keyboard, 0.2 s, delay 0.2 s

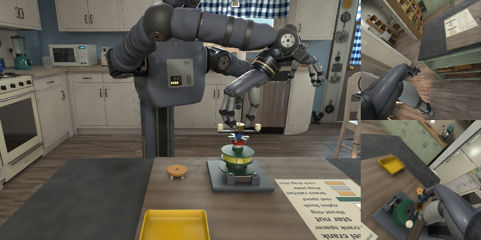R 152 183 596, 0 100 0, -98 0 -18, 19, tips 15 29 125, 24 63 126, 7 64 126, -10 41 65, -21 39 59. L 498 132 1004, 0 100 0, -51 0 86, 96, tips 15 12 123, 21 -106 124, 4 -106 125, -13 -107 122, -28 -104 102. Base. Camera 344, 0 28 96, 100 0 0

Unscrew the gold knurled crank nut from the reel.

R> q25 x16 thumb 0 2 -1 index -1 -1 0 middle 0 -2 0 ring 0 0 -1 little 0 1 -1
